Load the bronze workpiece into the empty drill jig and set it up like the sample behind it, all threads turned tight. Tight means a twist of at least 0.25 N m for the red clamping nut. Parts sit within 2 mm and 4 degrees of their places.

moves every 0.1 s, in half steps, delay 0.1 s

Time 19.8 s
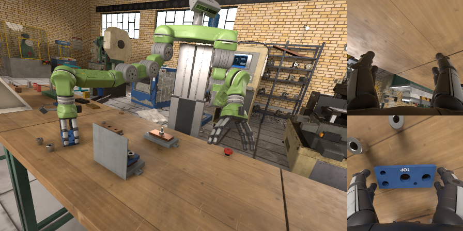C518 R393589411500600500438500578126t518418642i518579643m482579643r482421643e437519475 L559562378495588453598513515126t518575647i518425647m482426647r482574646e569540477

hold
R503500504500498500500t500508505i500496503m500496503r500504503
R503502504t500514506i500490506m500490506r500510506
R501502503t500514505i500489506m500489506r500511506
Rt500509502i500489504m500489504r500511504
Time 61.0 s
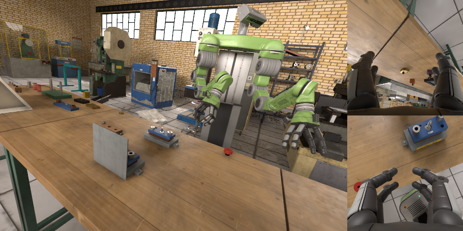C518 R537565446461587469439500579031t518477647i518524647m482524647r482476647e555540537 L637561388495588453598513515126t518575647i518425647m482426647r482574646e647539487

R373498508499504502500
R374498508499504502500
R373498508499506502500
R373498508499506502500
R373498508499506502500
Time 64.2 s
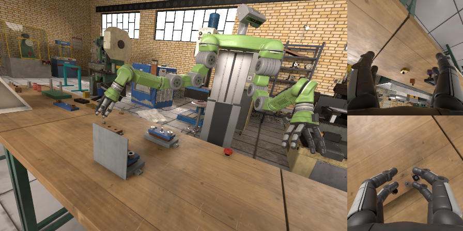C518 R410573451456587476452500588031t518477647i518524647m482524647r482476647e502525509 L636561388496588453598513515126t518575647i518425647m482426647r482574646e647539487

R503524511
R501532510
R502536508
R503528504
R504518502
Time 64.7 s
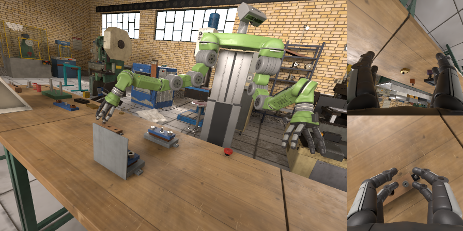C518 R410582453456587476452500588031t518477647i518524647m482524647r482476647e502527510 L636562388495588453598513515126t518575647i518425647m482426647r482574646e647537488

R504508502
R504500502
hold
hold
hold
R501500503t500504500i500497500m500497500r500503500
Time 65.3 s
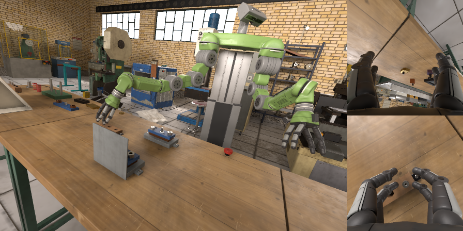C518 R410583453456587476452500588031t518477647i518524647m482524647r482476647e503528510 L637561388496588453598513515126t518575647i518425647m482426647r482574646e647537488

R501502503t500506500i500495500m500495500r500505500
Rt500506500i500495500m500495500r500505500
Rt500506500i500495500m500495500r500505500
Rt500506500i500495500m500495500r500505500
Rt500506500i500495500m500495500r500505500
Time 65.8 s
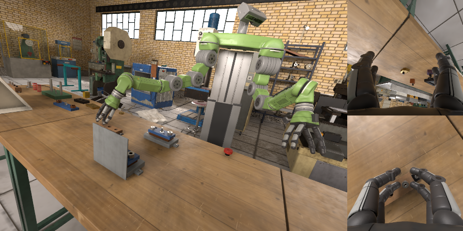C518 R410583453456587476452500588017t518485647i518518647m482518647r482482647e503528510 L636561388496588453598513515126t518575647i518425647m482426647r482574646e647537488

Rt500506500i500495500m500495500r500505500
Rt500506500i500495500m500494500r500506500
Rt500506500i500495500m500500499r500500499
Rt500505500i500495500m500500499r500500499
Ri500494500
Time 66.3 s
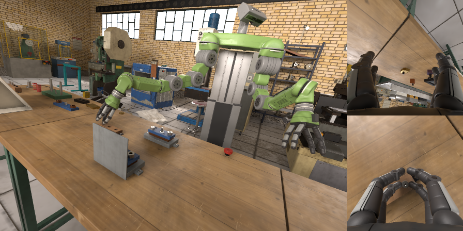C518 R410583453456587476452500588001t518494647i518511647m482515647r482485647e503528510 L637561388495588453598513515126t518575647i518425647m482426647r482574646e647537488

Ri500494500
Rt500504498i500496498m500495499r500505499
Rt500505497i500495497m500494498r500506498
hold
Rt500504498
hold
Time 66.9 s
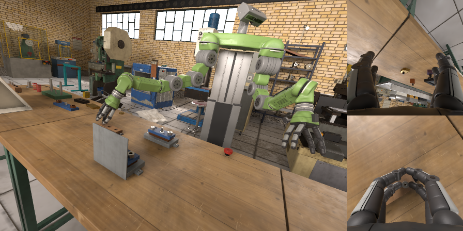C518 R410583453456587476452500588000t518496646i518508647m482515647r482485647e503528510 L636561388496588453598513515126t518575647i518425647m482426647r482574646e647537488

hold
R502484501
R504466502
R506440501t500503498i500496497
R516424500498498499500i500496497
R547430494500494500500i500496498
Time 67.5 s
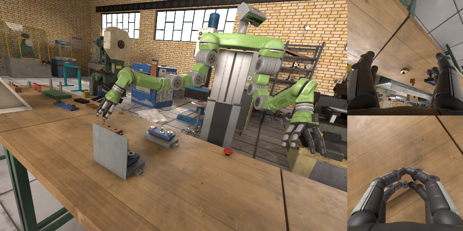C518 R411572453456586475451500587000t518496646i518509646m482515646r482485647e503525511 L636561388496588453598513515126t518575647i518425647m482426647r482574646e647537488

R582450488500490500500
R603470483500488500500
R609484485501486498500
R610492483501484498500t500502499
R608496482501482498500
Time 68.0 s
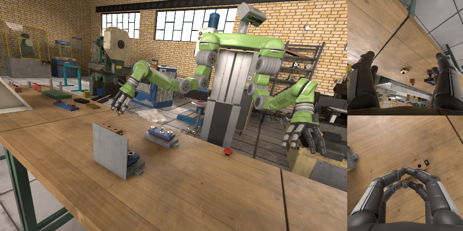C518 R438564449459586470441500581000t518496646i518509646m482515646r482485647e520532515 L637562388496588453598513515126t518575647i518425647m482426647r482574646e647537488

R608500482501482498500
R610500483501482498500
R610502483501484498500
R609504485501484498500
R607508484501484498500
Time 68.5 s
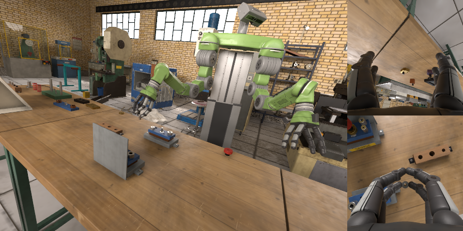C518 R467565444464586464429499571000t518496646i518509646m482515646r482485647e536538522 L637562388496588453598513515126t518575647i518425647m482426647r482574646e647537488

R600514484499488497500
R572520489499492497500i500496499
R544524495
R522518498
R509512500
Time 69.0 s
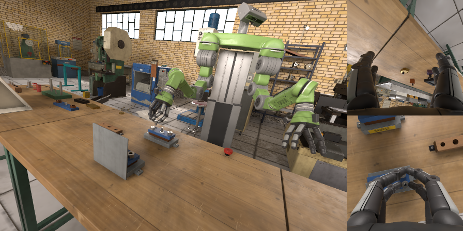C518 R484569441467587462425500566000t518496646i518509646m482515646r482485647e543541526 L637562388495588453598513515126t518575647i518425647m482426647r482574646e647537488

R502504501500498500500
R501502503
R501500503
hold
hold
Ri500497498
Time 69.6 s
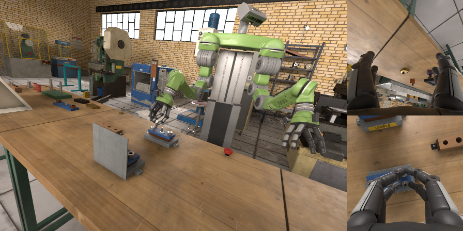C518 R484571441467587462424500566000t518496646i518509646m482515646r482485647e543542527 L637562388495588453598513515126t518575647i518425647m482426647r482574646e647537488

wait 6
R499500502
hold
R501498503
hold
R501498503
hold
R501500503495500504500
R503500504488500509500
R505500507487500511500
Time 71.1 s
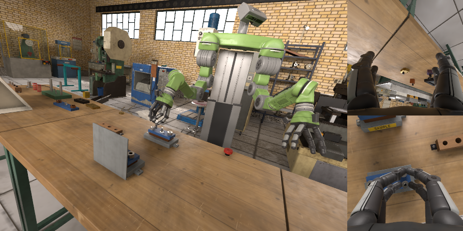C518 R484571441466586461424500566000t518496646i518509646m482515646r482485647e544542527 L637562388495588453598513515126t518575647i518425647m482426647r482574646e647537488

R505500507487500511500
R503500506484500512500
R503500504484500512500
R501500503487502511500
R501500503487500511500
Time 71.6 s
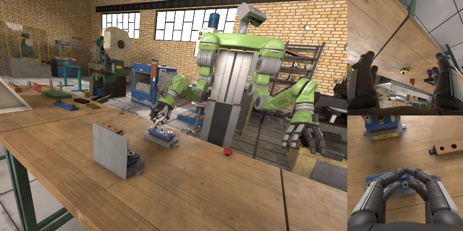C518 R485571442458576450424501565000t518496646i518509646m482515646r482485647e549547536 L637562388495588453598513515126t518575647i518425647m482426647r482574646e647537488

R503504504491500509500
R503506504
R501508503
R500508500i500496499
hold
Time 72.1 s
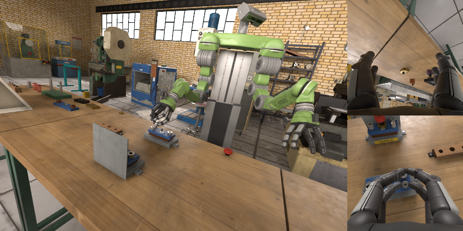C518 R485572442453570446425501566000t518496646i518509646m482514646r482485647e552549540 L637562388495588453598513515126t518575647i518425647m482426647r482574646e647537488

R501504503
hold
hold
hold
hold
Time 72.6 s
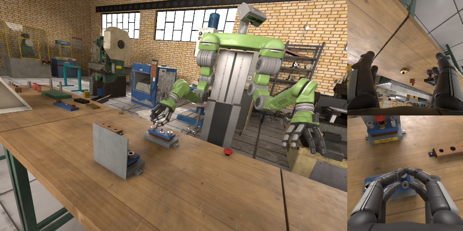C518 R485573442453570446425501566000t518496646i518509646m482514646r482485646e552549540 L637562388495588453598513515126t518575647i518425647m482426647r482574646e647537488

R500502500
R500504500
hold
hold
hold
